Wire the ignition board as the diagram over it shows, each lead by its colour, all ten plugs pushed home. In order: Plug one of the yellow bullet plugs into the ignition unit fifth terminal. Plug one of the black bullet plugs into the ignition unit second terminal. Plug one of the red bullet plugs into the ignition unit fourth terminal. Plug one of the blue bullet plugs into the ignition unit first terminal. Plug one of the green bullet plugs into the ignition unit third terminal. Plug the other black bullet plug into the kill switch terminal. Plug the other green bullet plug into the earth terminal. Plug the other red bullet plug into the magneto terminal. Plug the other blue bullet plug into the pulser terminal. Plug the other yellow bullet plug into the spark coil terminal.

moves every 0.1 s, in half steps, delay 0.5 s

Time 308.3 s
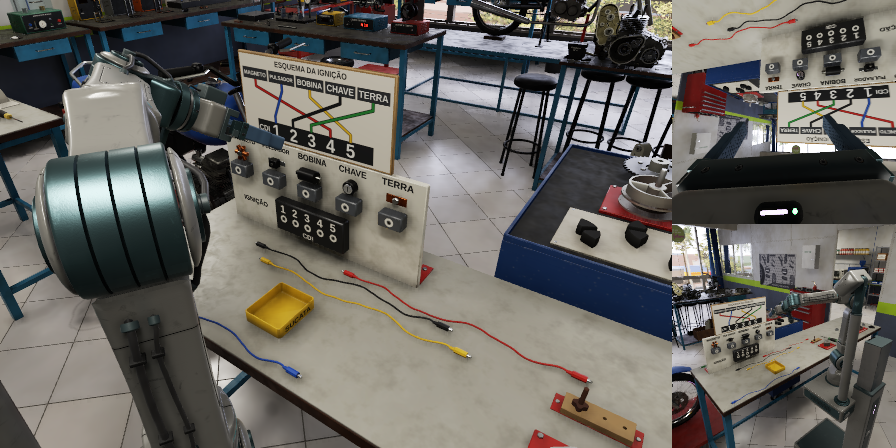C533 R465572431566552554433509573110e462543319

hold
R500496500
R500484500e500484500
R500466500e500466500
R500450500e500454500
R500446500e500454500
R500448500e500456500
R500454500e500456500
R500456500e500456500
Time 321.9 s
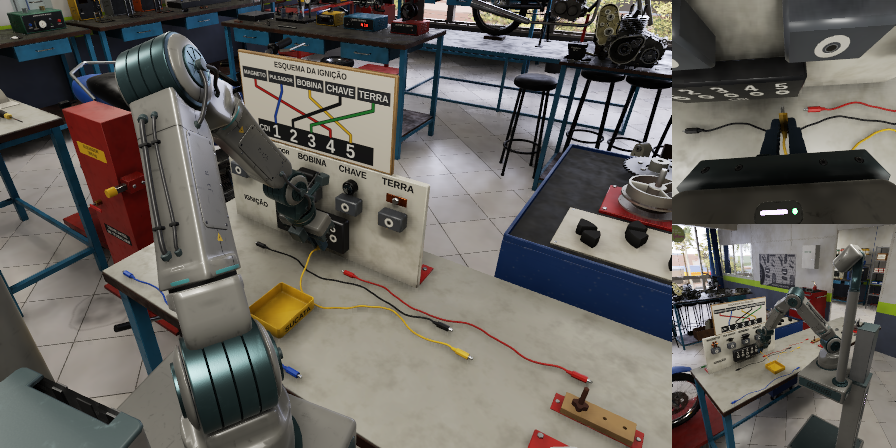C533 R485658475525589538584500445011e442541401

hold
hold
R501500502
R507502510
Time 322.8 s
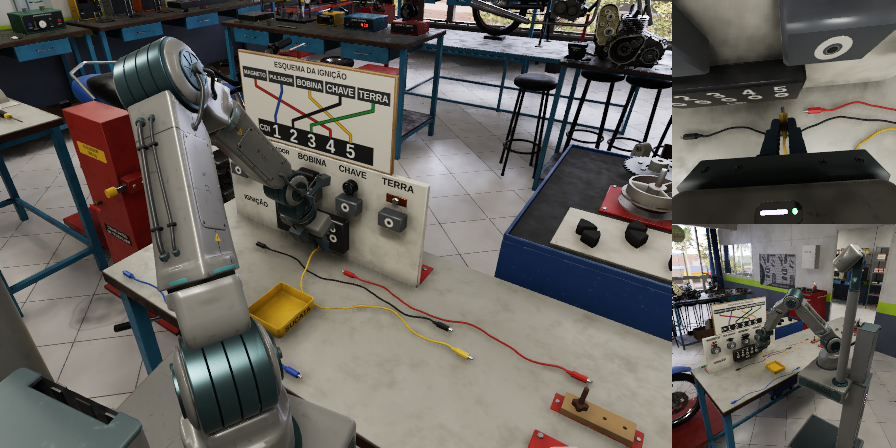C533 R485659476526589537582500443011e441542403

R517500522
R515500520
R513500515
hold
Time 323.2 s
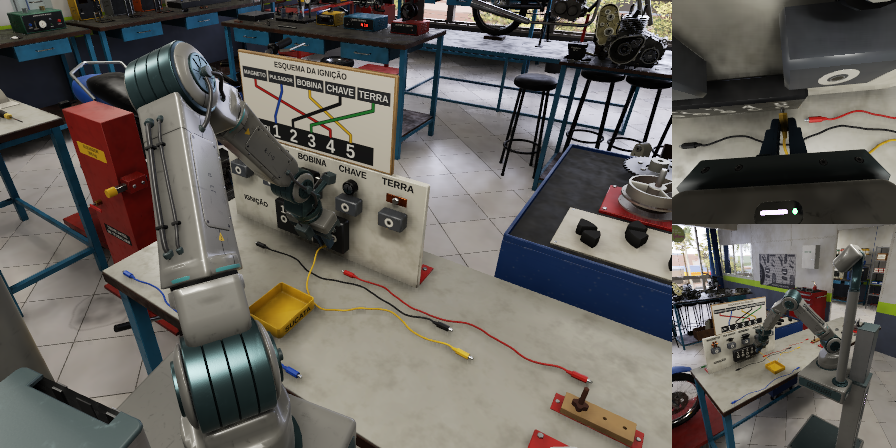C533 R488660480526589537582500443011e443544405

R514500517
hold
hold
R516500518
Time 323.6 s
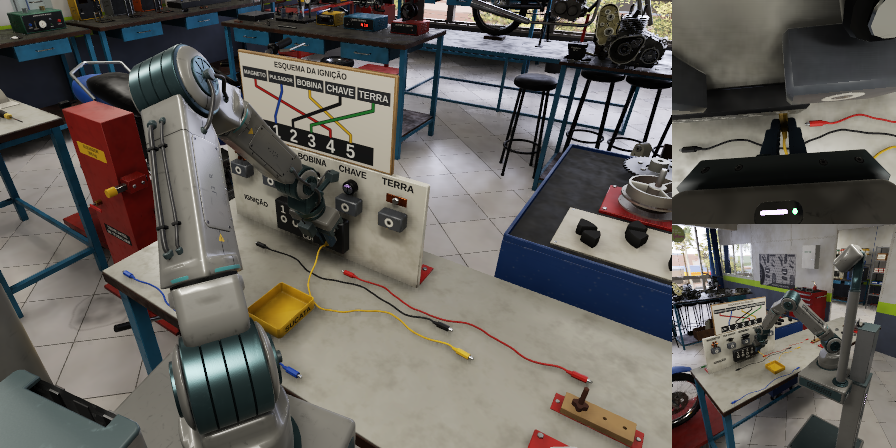C533 R489660481525590536583500444011e443545407

hold
R514500519
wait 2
R509500510
R505500503
R502500499
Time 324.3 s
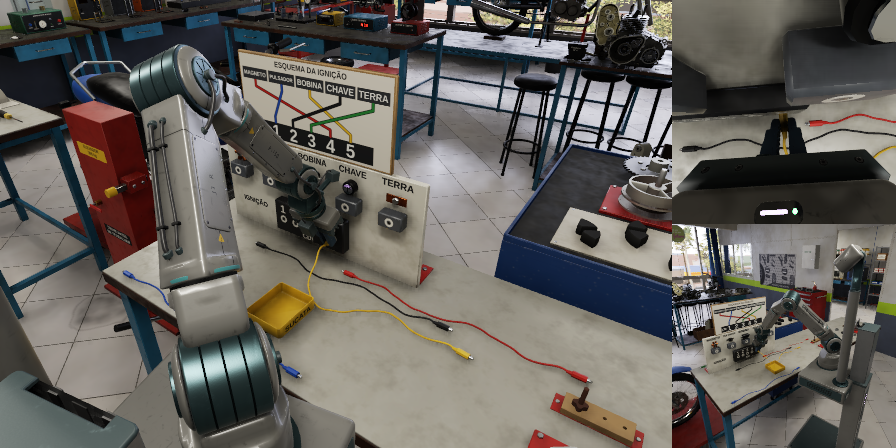C533 R489660481524590535583500444011e444546407

R501500496
R501500496
hold
hold
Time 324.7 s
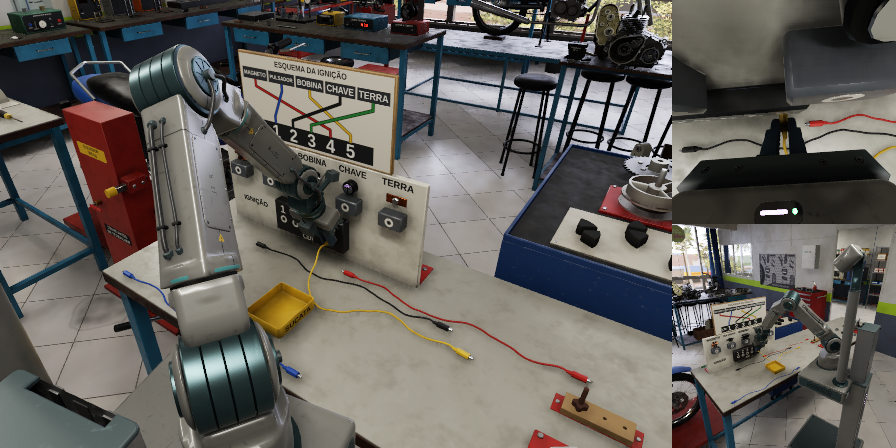C533 R489660481525590536583500444011e444545407

R501500496500500500513
R501500497
hold
hold
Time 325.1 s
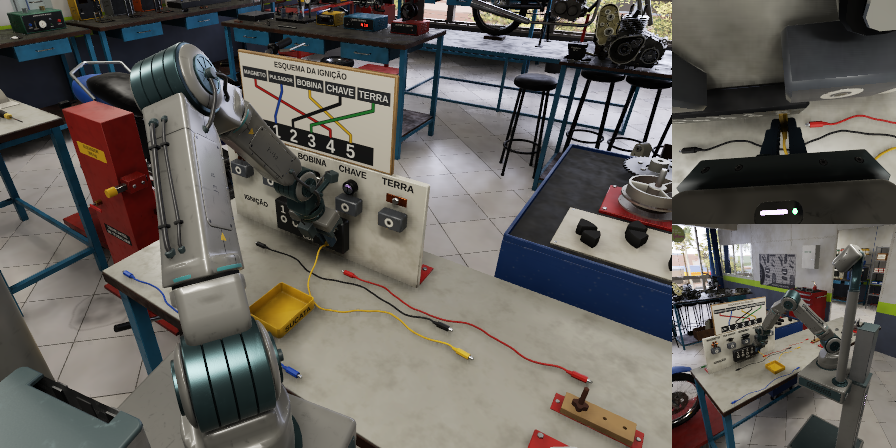C533 R489660481526589538582500443011e444545406

hold
hold
hold
R499492496
R496482493500500500505
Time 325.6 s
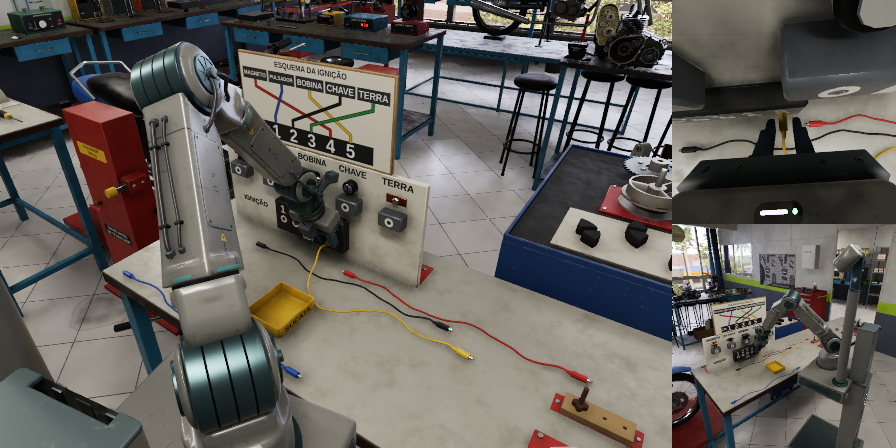C533 R489660481526589538583500444024e444544406

R486470490500498500500
R474468491500492500507
R460474500500484500500
R449486510500476500503
R436502525500468500500
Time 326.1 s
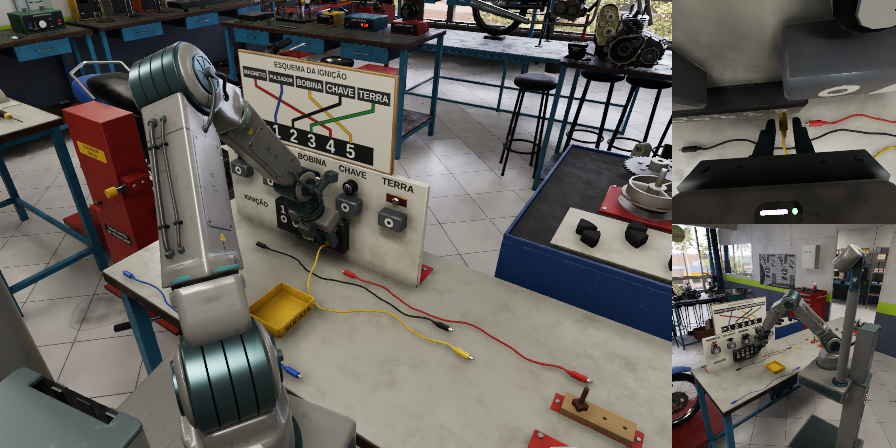C533 R489658480526589538583500444025e443544405

R429512533500464500503
R426518536500460500500
R425518535500458500500
R425518535502460499500
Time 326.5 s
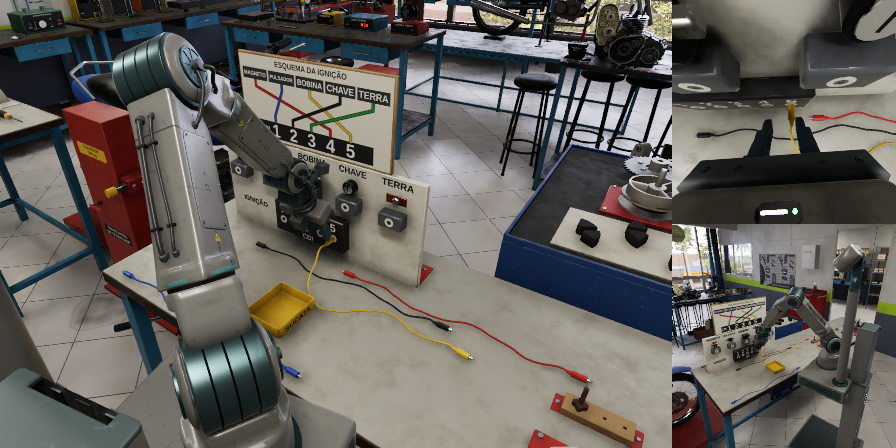C533 R483653480523589540587500450035e442540401

R423518535502460499504
R423518535501460502500
R427516534501460502500
R434514530501462502500
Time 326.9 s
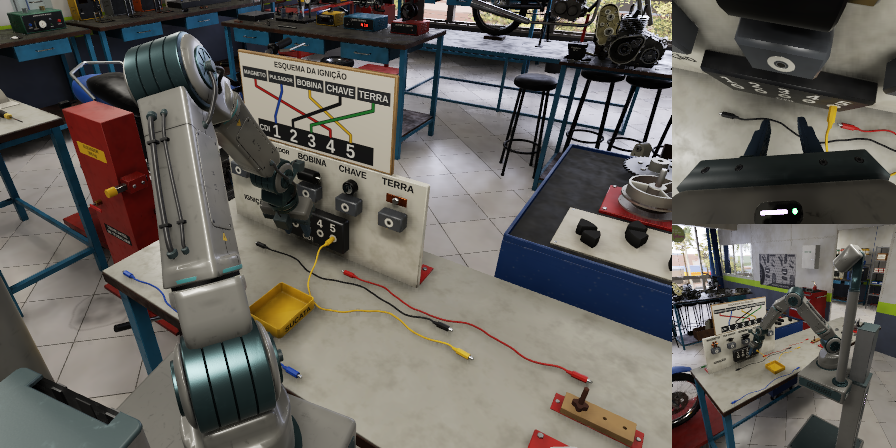C533 R467656487511589545597500477038e446540402

R439514526500468500500
R456510518500476500500
R472508511500484500500
R487502506
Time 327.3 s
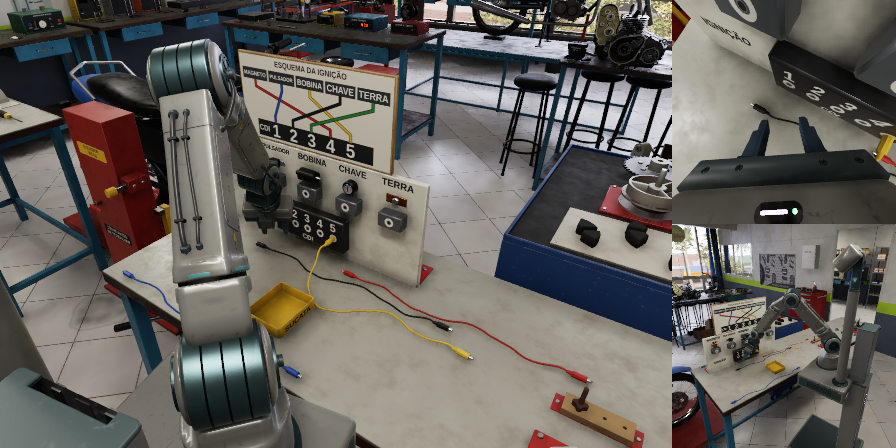C533 R452660494498589546600500505042e451543407

R496500501
hold
hold
hold
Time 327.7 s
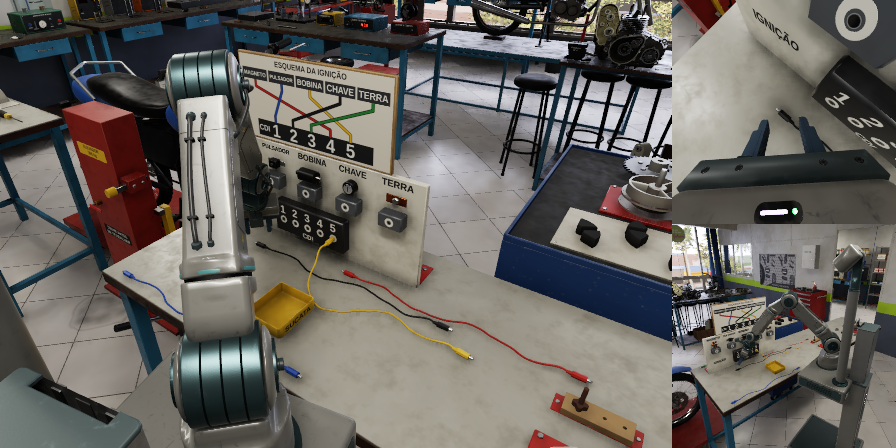C533 R442662498490589545598499522042e453546410

hold
R501512504
R502524508
R504542513501500502500
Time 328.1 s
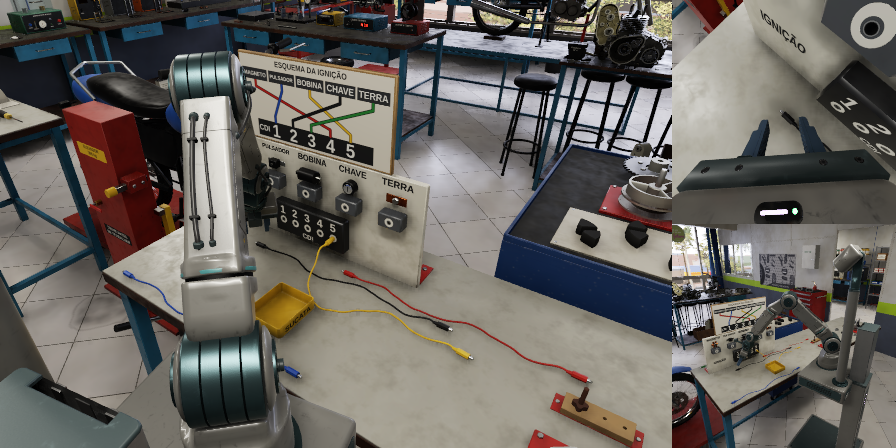C533 R442662498489588545597500524042e453547411

R505548515
R506550511
R502542506
R501530502
R500522500
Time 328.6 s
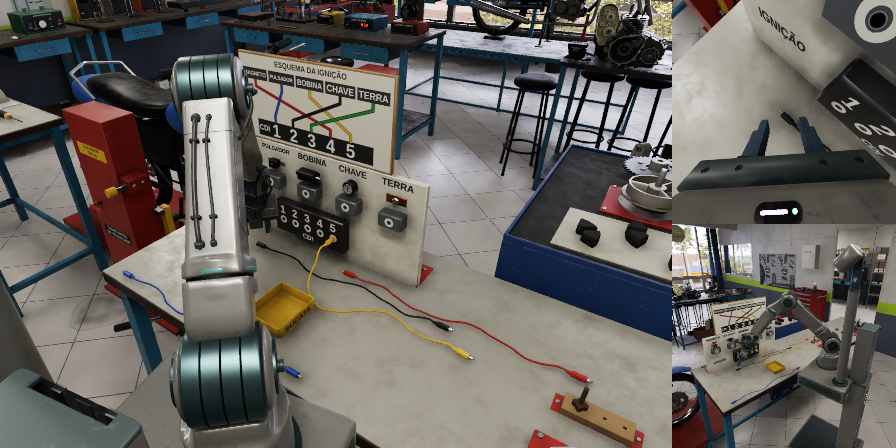C533 R442665499489589545597500524042e455550414

R500514500
R500510500
hold
hold
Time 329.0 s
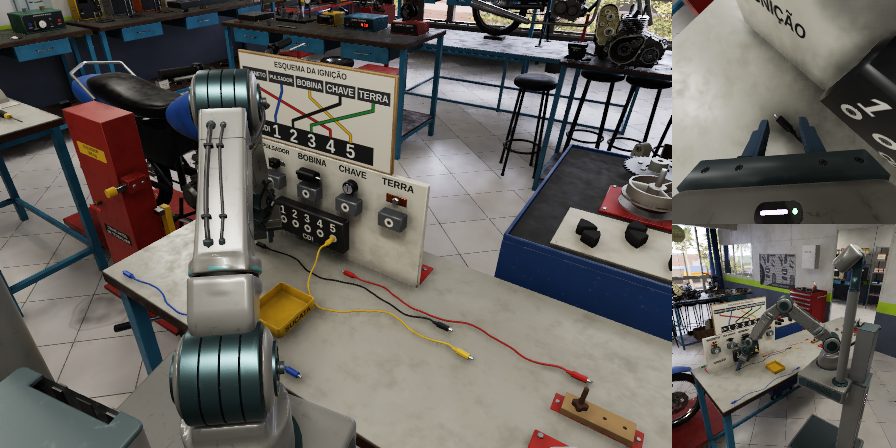C533 R443675501489588546597500524042e457556419

R500504500499500498460
R500502500499500498460
R502502499500500500461
R506504500500500500500
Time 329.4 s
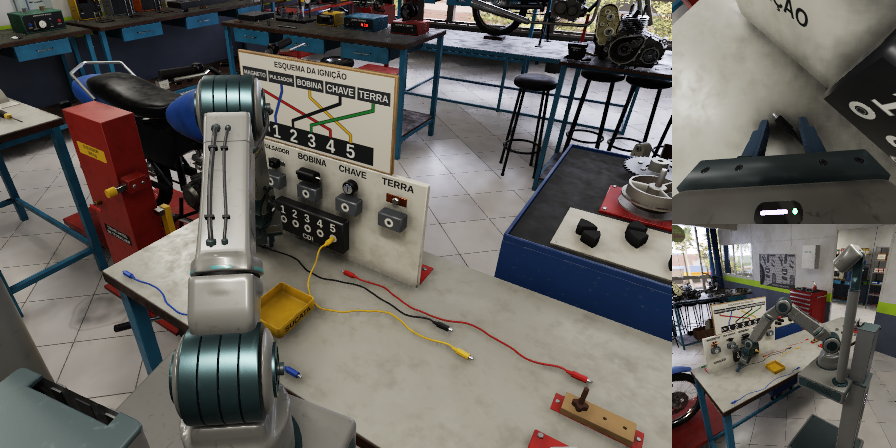C533 R443677502488588546597501524042e458557420

hold
hold
hold
hold
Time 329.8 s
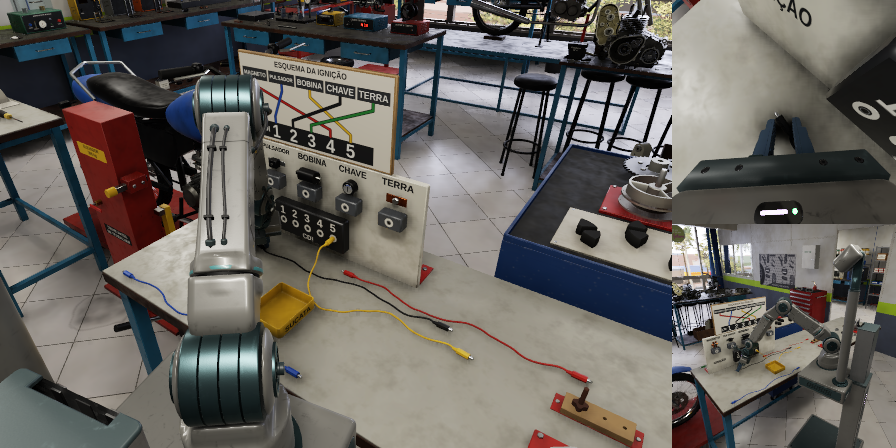C533 R442677501488588546597500524011e457557420

R500496500500500500500
R499488498
R501472497500504500500
R504458494500510500500
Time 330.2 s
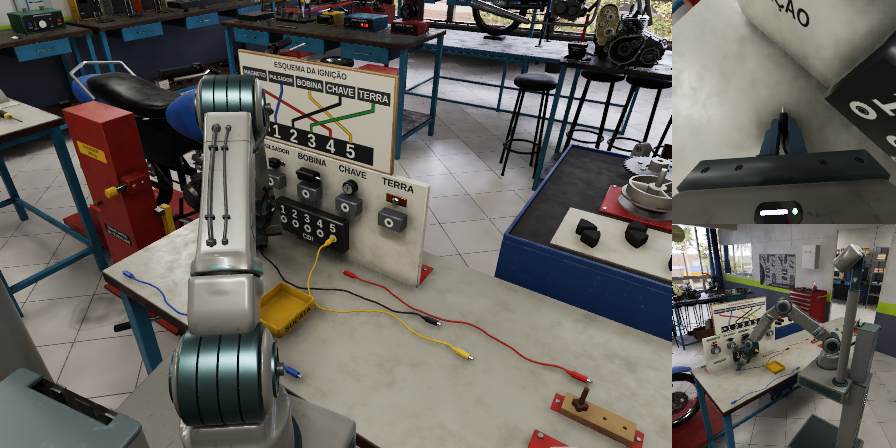C533 R442677501488588546597500524011e458557420

R508446493502518499500
R515442489500524500500
R522446484500530500500
R527452481500534500500
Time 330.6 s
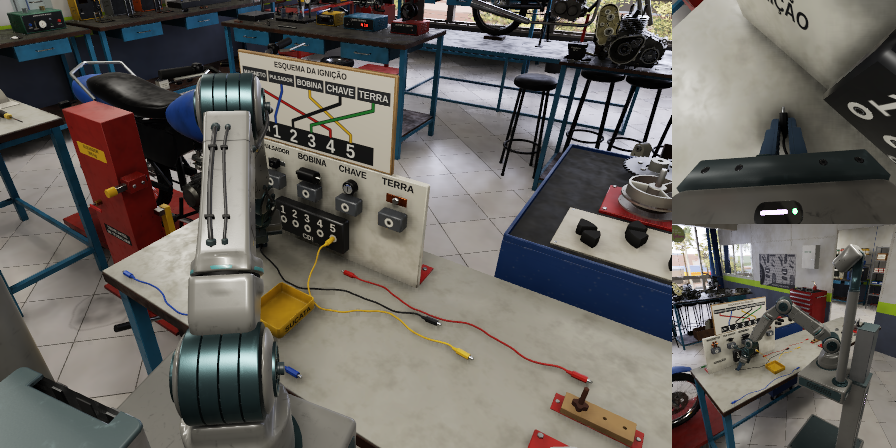C533 R442675501488588546597500524011e458556419

R529464474500538500500e430482459
R531470471499538498500
R533476471499536498500
R533478473501536497500
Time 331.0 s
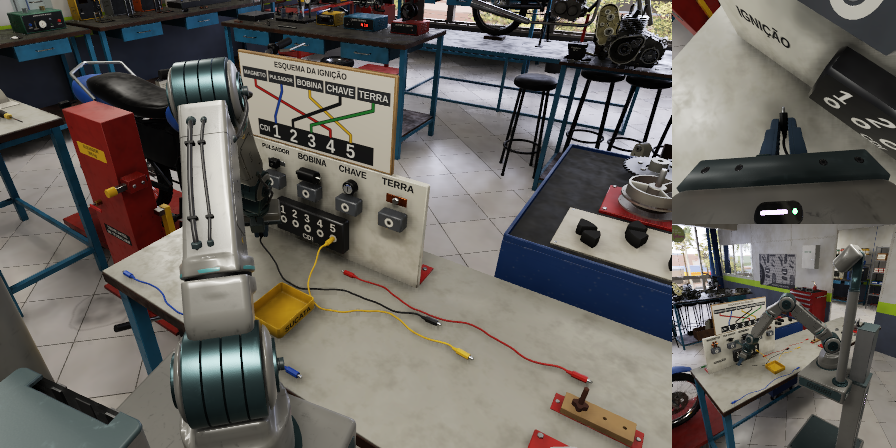C533 R445663499496588547600501508011e449548411

R534486476500536500500
R531492484500534500500
R528504497500532500500
R526512509501530497500
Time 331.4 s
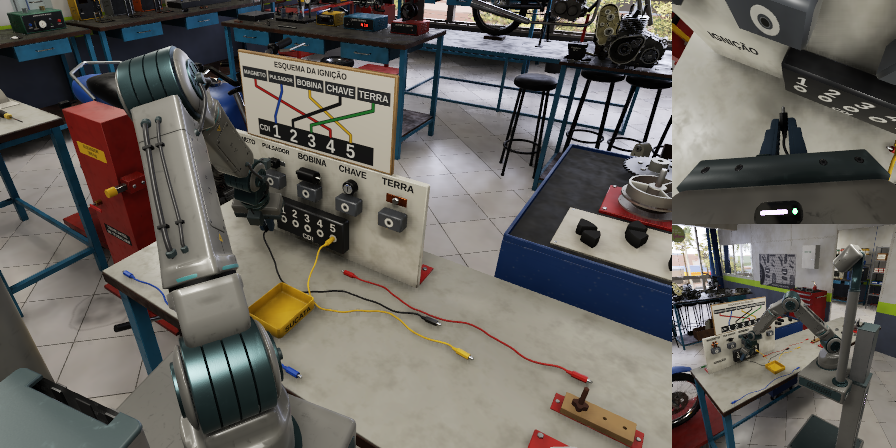C533 R450658494507588547599500485011e439545405

R522518516499528498500
R518520517500522500500
R514518512500516500500
R509512508502510499500
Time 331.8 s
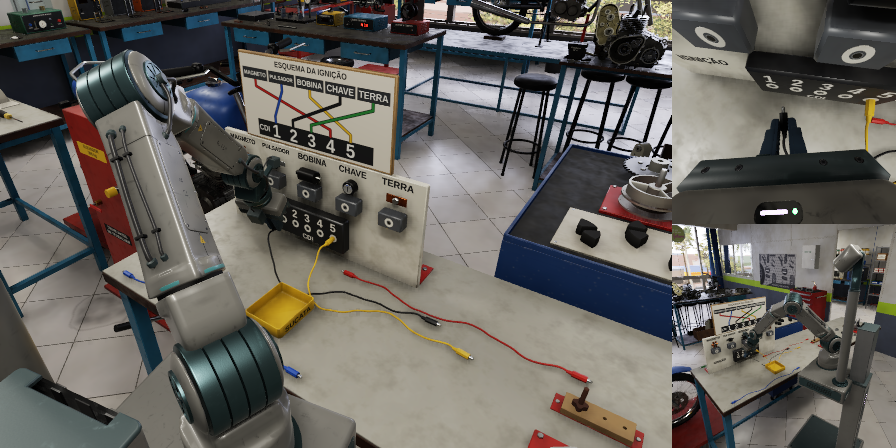C533 R457655490518588544593501462011e429546400

hold
R501502502
hold
hold
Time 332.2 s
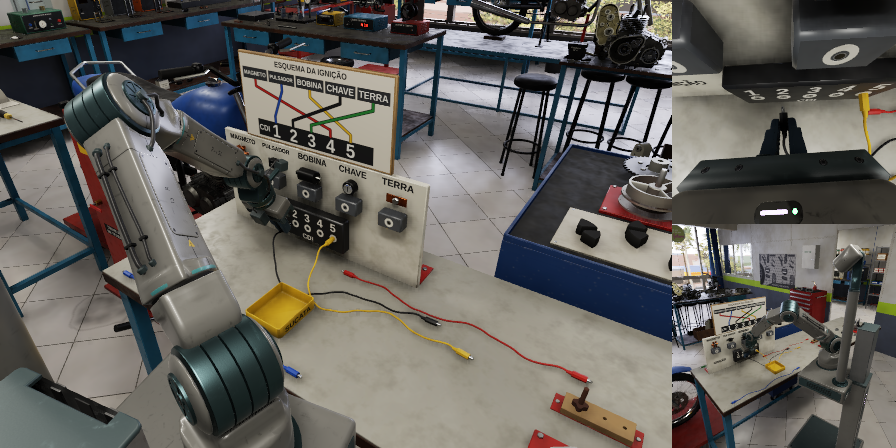C533 R461659493526588540584500446011e420554403

hold
hold
R506500506
R511502515
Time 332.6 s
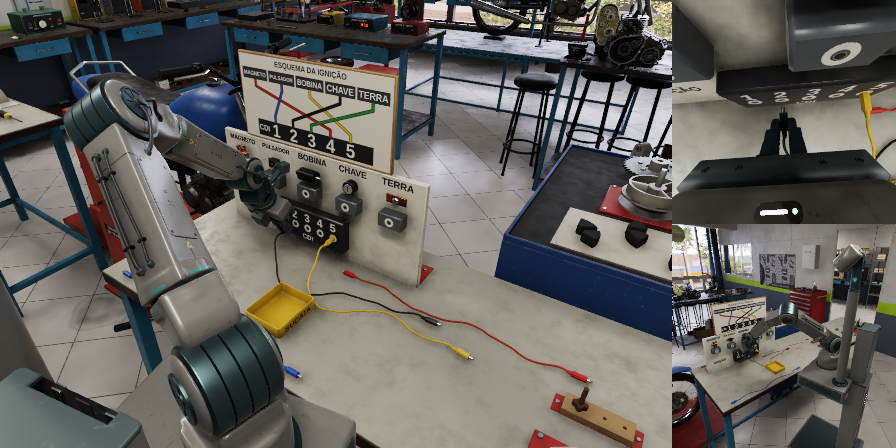C533 R462660494527588540583500444011e419557405

R516502522
R516500524
R518498524
R518498524502500499500
R514498519
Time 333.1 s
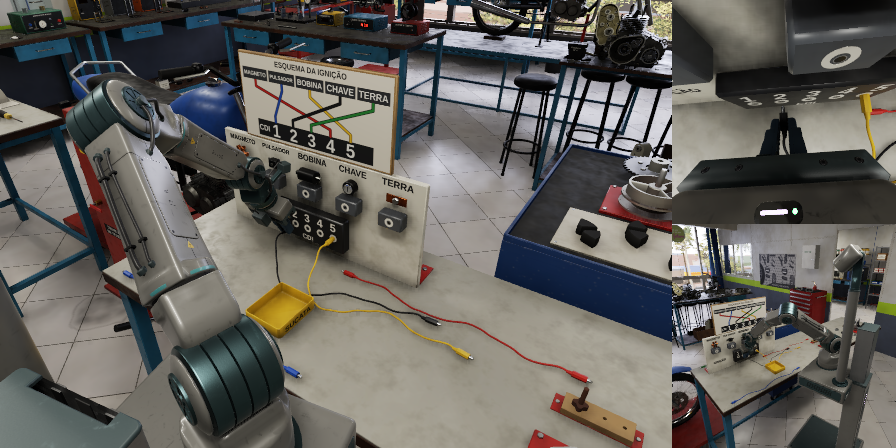C533 R462660495527588540583500444011e419557405

R514498519
R516498518
hold
hold
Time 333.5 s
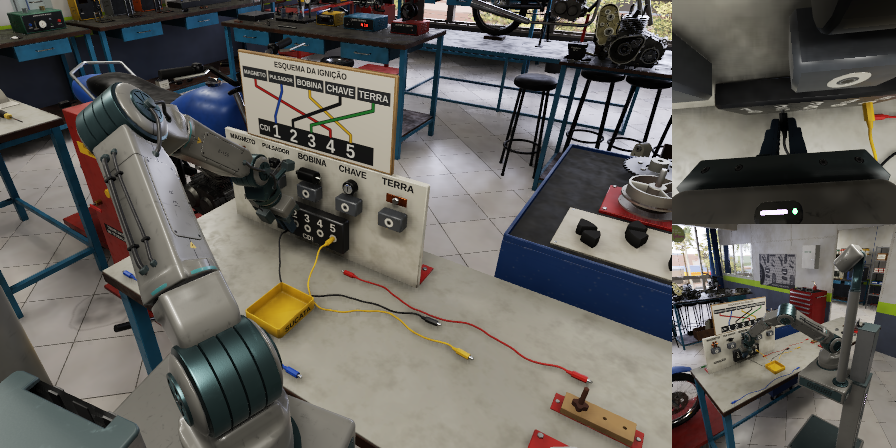C533 R463660497526589538583500444011e421559408

R517498520
hold
hold
R512498513
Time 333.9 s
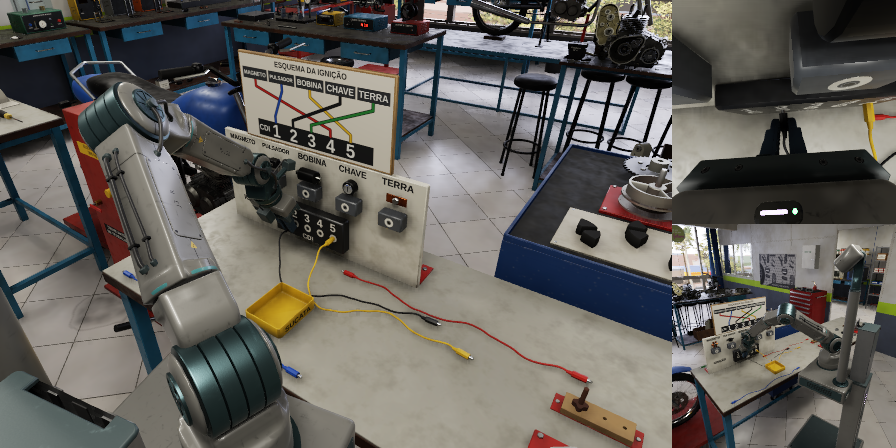C533 R464660497525589538583500444011e422559409

R505498503
R504500499
R504504501
R507506502
R505510503
hold
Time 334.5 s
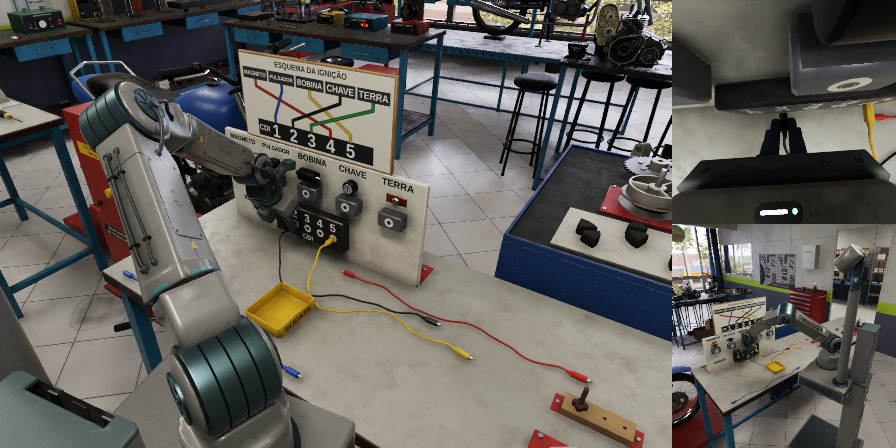C533 R464660497525589538583500444011e422558408

hold
hold
hold
hold
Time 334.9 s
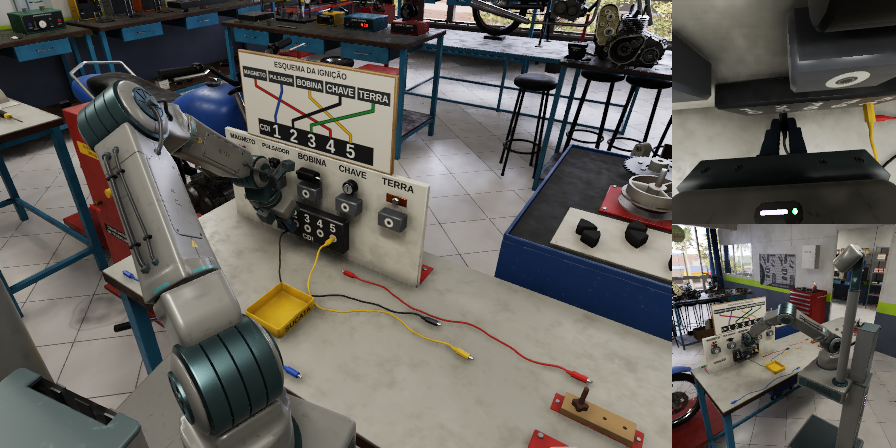C533 R464660497526588540583501444011e421558408

hold
R504508501496502501500
R504500501491502505500
R502498499488502508500
R502496499486500509500
R502496499490500507500
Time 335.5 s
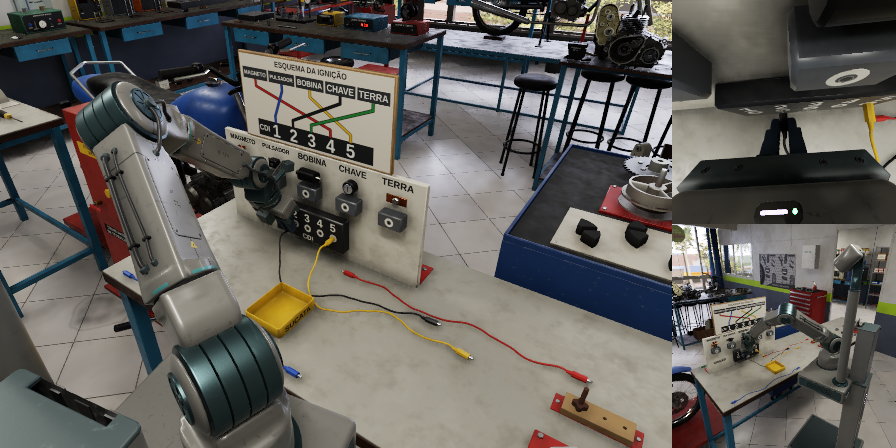C533 R464660497527587540583500444011e421558408

hold
hold
hold
R505500503
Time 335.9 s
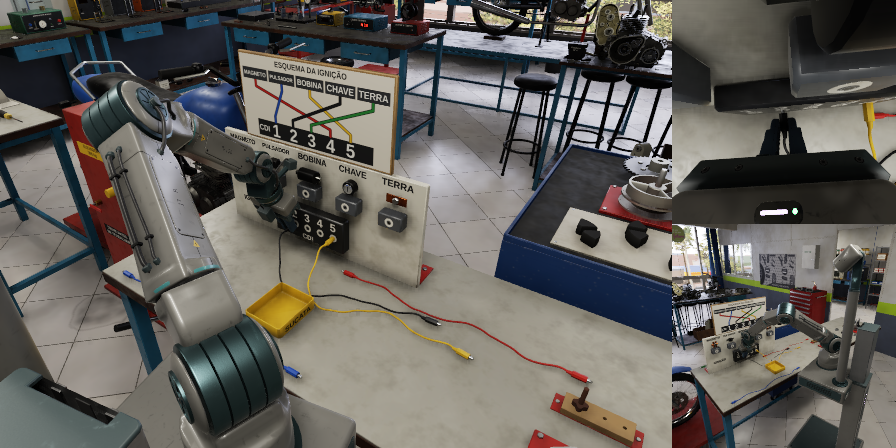C533 R464660497524591535582500443011e423558408

R509500510
R514500517
R517500522
hold
R517500520
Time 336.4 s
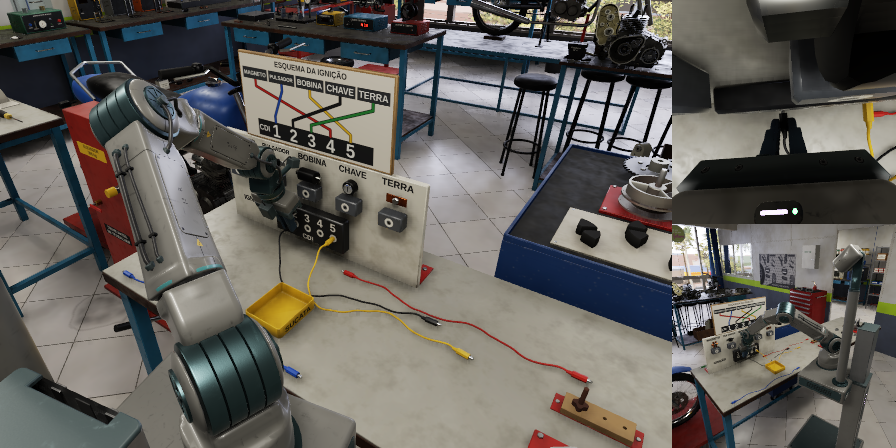C533 R464660497521593532583500444011e425558410

hold
R514500517
hold
R516500518
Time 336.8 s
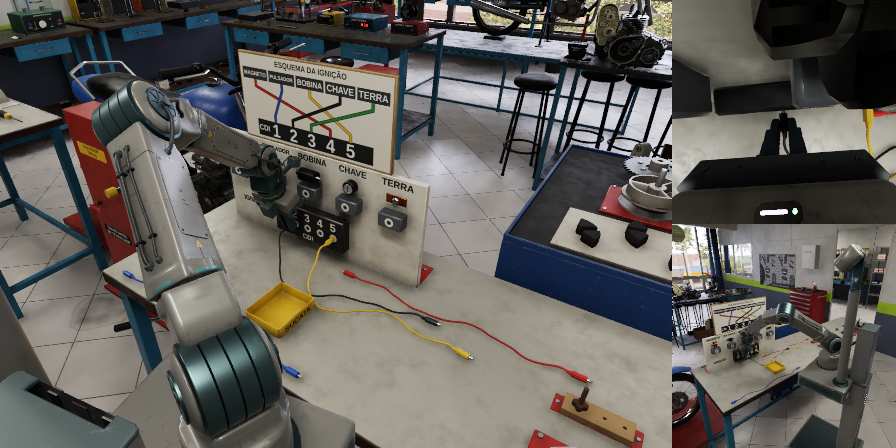C533 R464660498521593530583500444011e426559411

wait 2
R512500511
R505500503
R504500499
R501498496
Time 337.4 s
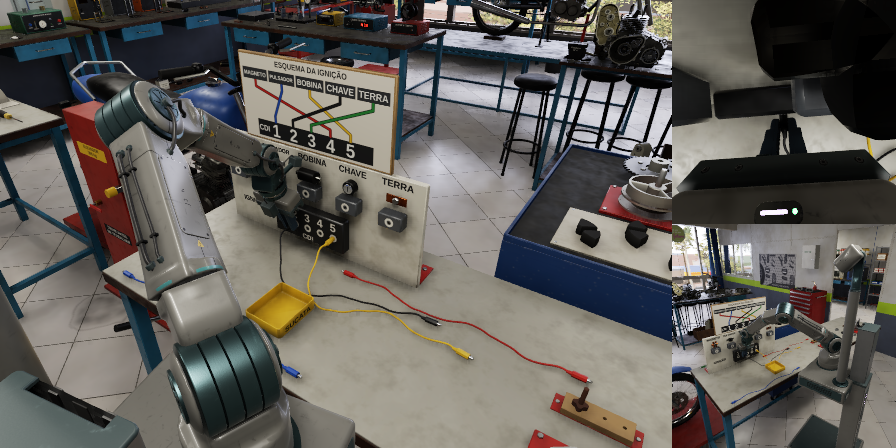C533 R464660498520593530583500444011e426559412

hold
R503498495
R501498496
hold
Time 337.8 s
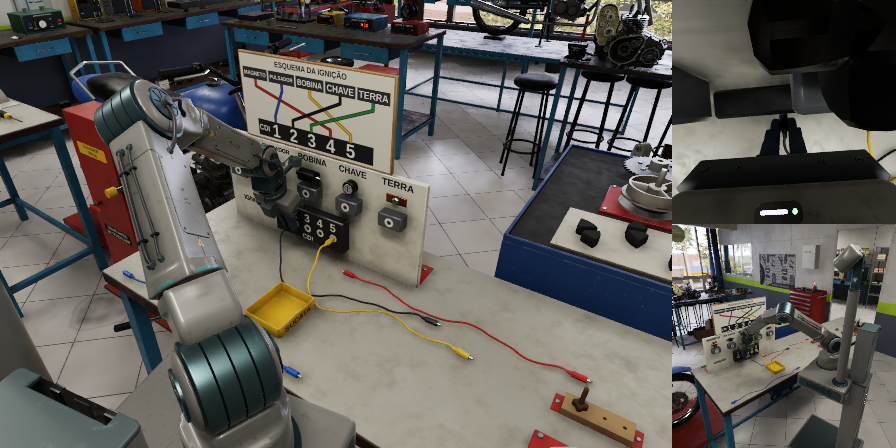C533 R464660498520593531583500444011e426558411

hold
R501498497500500500513
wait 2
R500500500
R503500501
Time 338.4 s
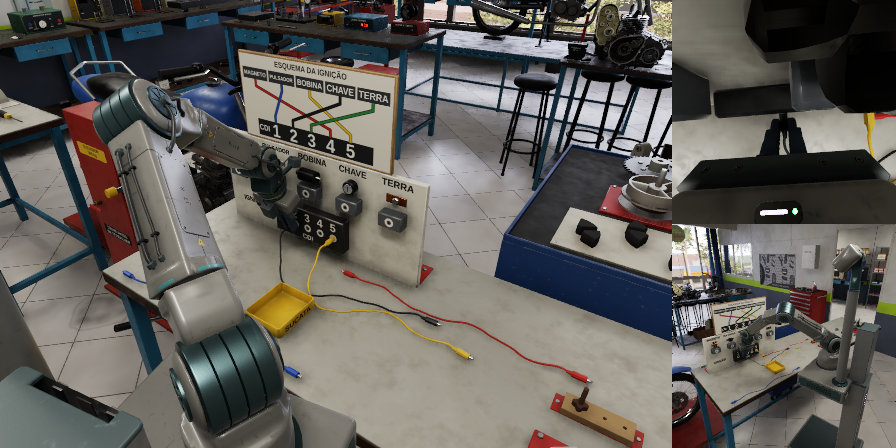C533 R464660498521592532583501444011e425558410

hold
hold
hold
hold
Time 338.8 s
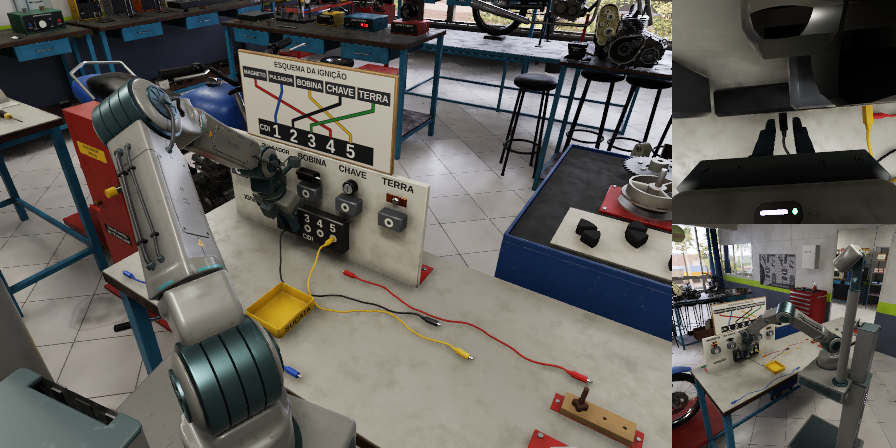C533 R464660498521592532583501444024e425558410

R499492496
R498484492500500500505
R497472484500498500500
R502466474499492498508
R512470460501484497500
R524480450502476499511
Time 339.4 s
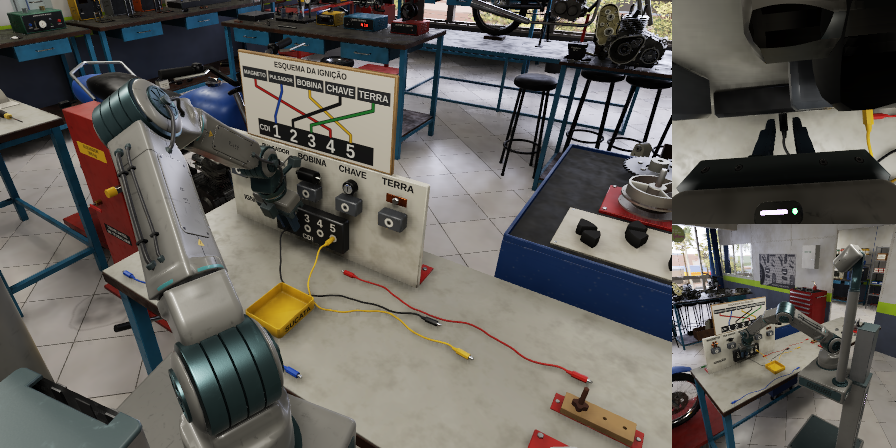C533 R464660498521592532583501444024e426558410

R541494443502468499500
R553502441502462499500
R559506441502460499500
R561504443502460499505
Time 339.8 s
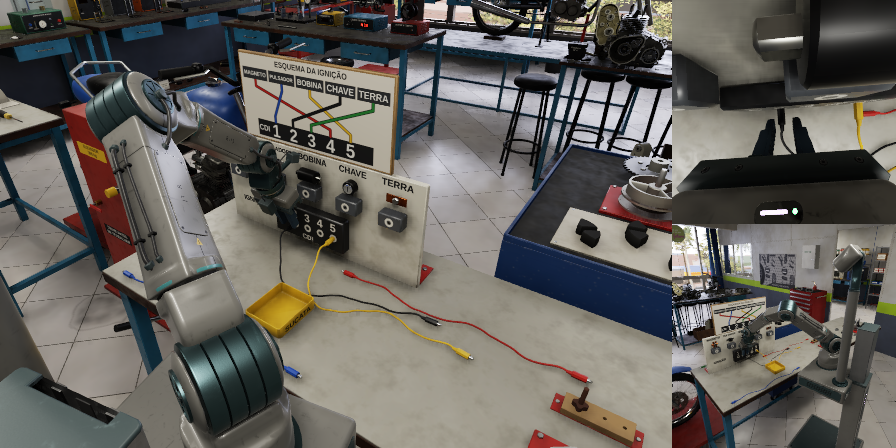C533 R464655495521592532584500445024e426554407

R562502444502460499500e625462471
R562504444502460499500e620472468
R557512448502460499500e617484473
R552522452502462499500e619496477
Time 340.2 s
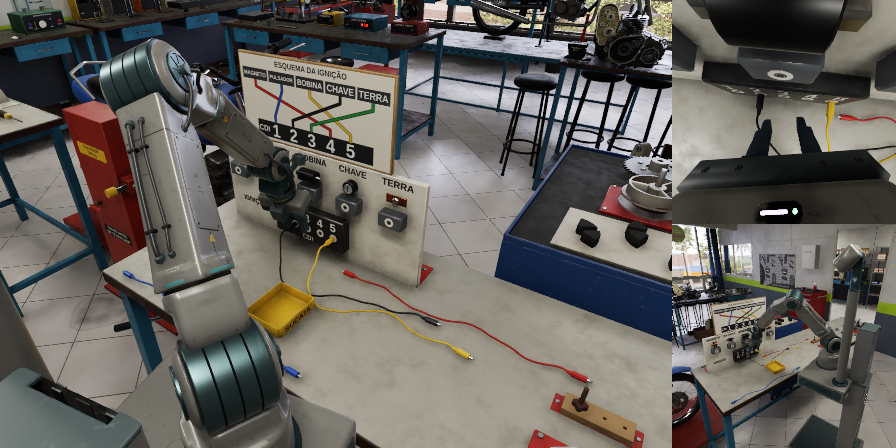C533 R471653484514592538593500464035e440541400

R543532457502464499500e618508481
R536538461503468501503e617518484
R526534471503474501500e597520488
R517524482503482501500e568518491
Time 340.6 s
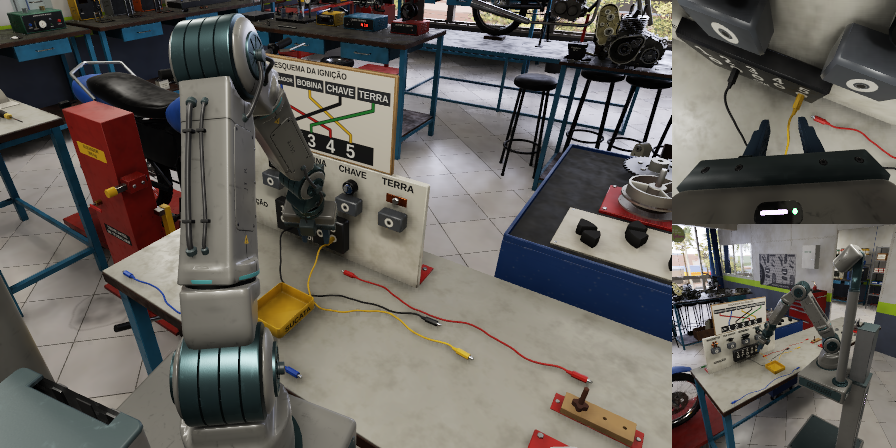C533 R484653473504591542600500491040e465533394

R508512491500490500500e536510495
Re512504498
hold
hold
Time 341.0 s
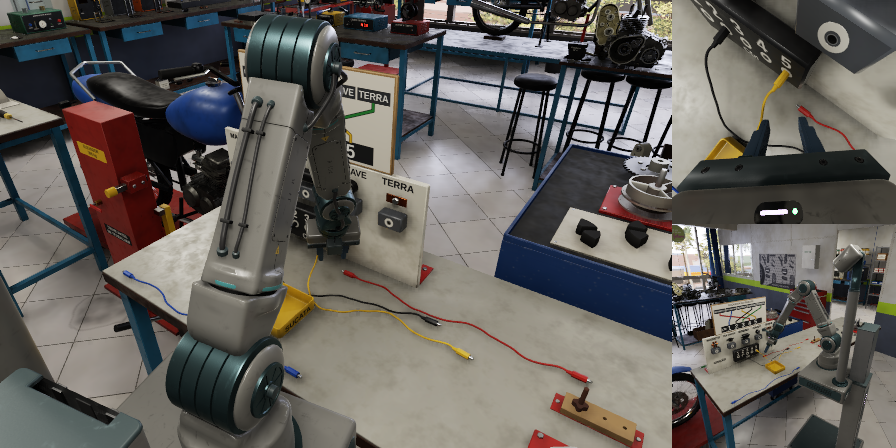C533 R492659464494590544599500515043e488533390

hold
R504510507
R508522512
R513536521
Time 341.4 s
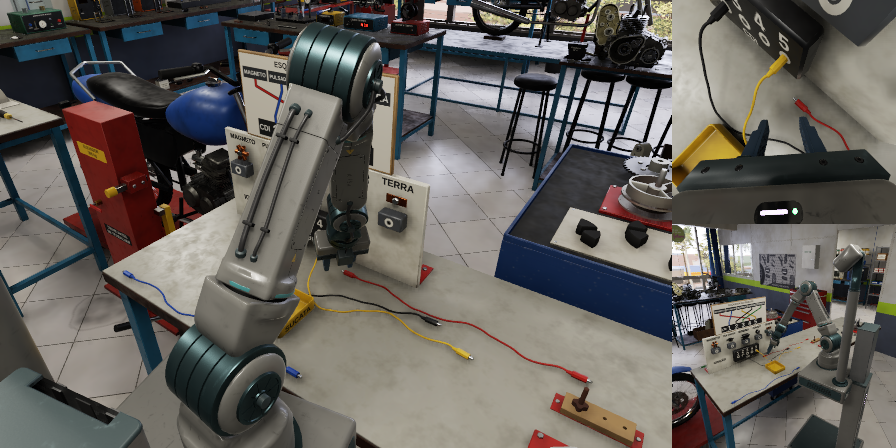C533 R495662462490589544597500523043e498536389

R519542527
R519542527
R519536526
R516528522
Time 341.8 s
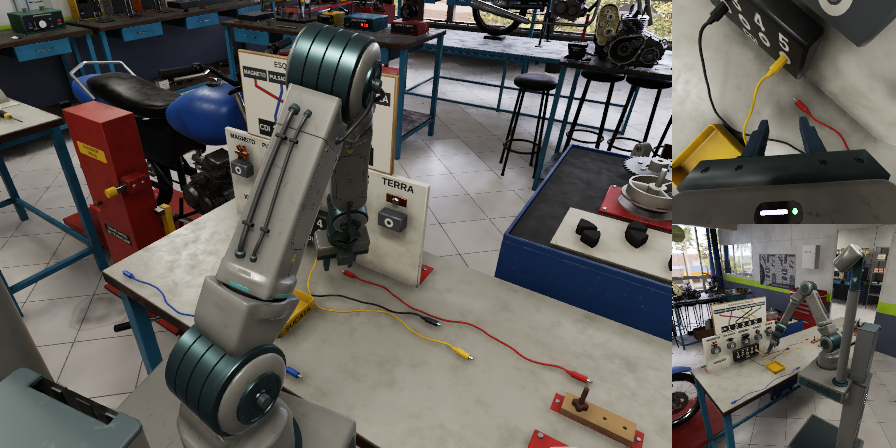C533 R495663462490589544597500523043e498536389

R515524520
R510518518
R507516510
R503510503
